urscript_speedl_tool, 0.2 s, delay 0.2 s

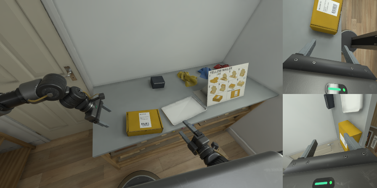R 230 529 246, -41 16 90, 2 98 -17, 88. L -187 500 296, 49 87 5, 10 0 -100, 88. Base. Head -11 46. Camera 1520, 0 72 69, 100 0 0

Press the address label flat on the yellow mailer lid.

halt
